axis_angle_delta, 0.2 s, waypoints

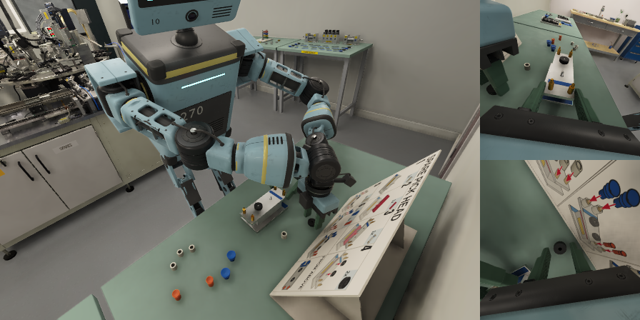R 603 15 876, 0 0 -100, 95 -30 0, 38. L 475 21 898, 2 -93 -37, -100 -2 -1, 54. Base. Camera 815 -382 1424, -64 48 -60, 64 76 -9

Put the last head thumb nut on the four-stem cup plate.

right position: 0.0 0.0 -1.0; rotation: -0.02 -0.39 -0.92 0.1
left position: 0.0 0.0 0.0; gripper: 4.4
base: 0.0 0.0 0.0
